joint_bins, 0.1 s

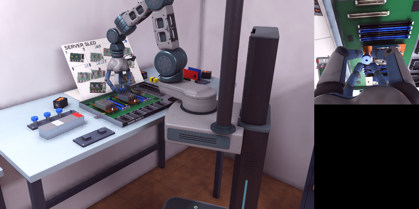R joints 28 -16 5 129 0 46 -118, 489 -135 66, 0 0 -100, -28 96 0, 35, tips 0 -27 157, 27 0 158, 0 28 158, -27 0 157. Torso joints 581. Base. Camera -149 1161 584, 30 -87 -39, -95 -32 0

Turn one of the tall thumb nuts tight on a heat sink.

134 118 128 128 129 126 90 47 128 132 128 124 128 128 128 124 128 131 128 128 128 128 128 128
